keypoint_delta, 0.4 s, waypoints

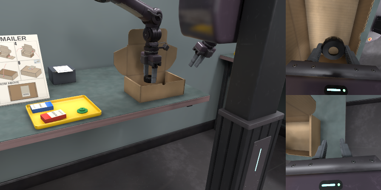R 280 314 1237, -39 89 24, 79 19 58, 34. L 48 360 1111, 0 100 -1, 50 -1 -86, 58. Base. Camera 447, 2 37 93, 100 -4 0

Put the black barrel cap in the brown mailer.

R499500500500499500500499500 L499565499497500511505499493 B500500500
